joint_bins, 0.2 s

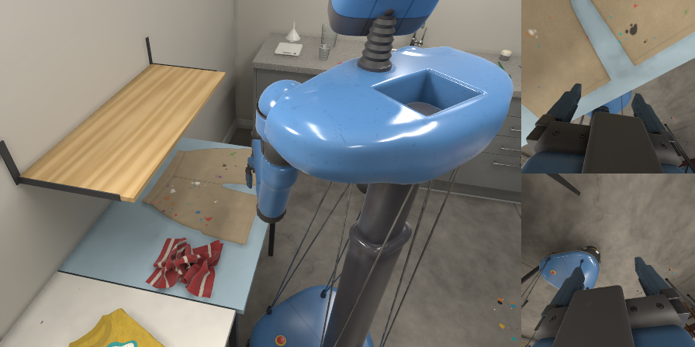R joints 36 2 107 0 -109 -36, 375 -427 822, 0 0 -100, 0 -100 0, 94. L joints -27 14 100 0 -114 27, 461 19 865, 0 0 -100, 0 -100 0, 94. Torso joints 674. Base. Camera -514 699 1851, 64 -45 -62, -56 -83 2

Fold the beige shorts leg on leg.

128 128 129 128 127 128 255 128 128 129 128 127 128 255 114 128 128 128
